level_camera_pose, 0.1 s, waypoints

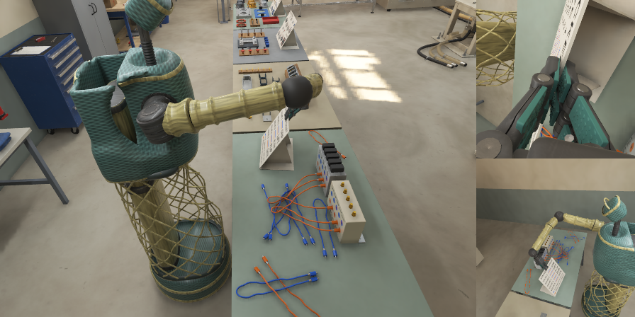R 228 880 1377, -49 87 6, 86 50 -9, 3. Base. Camera 1141, -3 65 76, 100 5 0
R557720594451587506586550491003 B500500500

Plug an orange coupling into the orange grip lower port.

R550720595451587506586550490000
